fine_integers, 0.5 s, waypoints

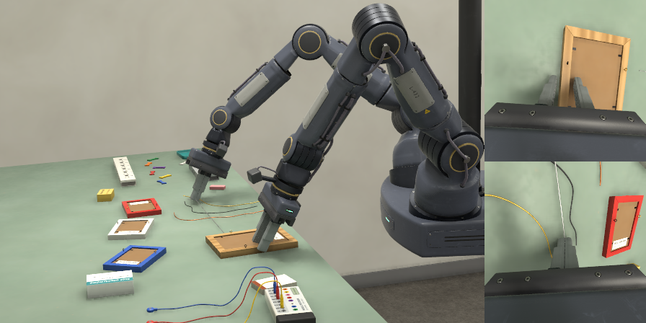R 661 -211 20, 41 20 -89, 84 29 45, 0. L 480 223 25, 45 -5 -89, 31 -93 21, 28. Camera 447 1918 582, 4 -98 -22, -100 -3 -5
66054,-21079,2003,16375,23366,6037,0,48032,22316,2462,28848,5321,6640,2788

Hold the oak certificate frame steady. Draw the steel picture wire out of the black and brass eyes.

66057,-21074,2403,16379,23362,6040,1500,48032,22319,2862,28837,5209,6675,3215
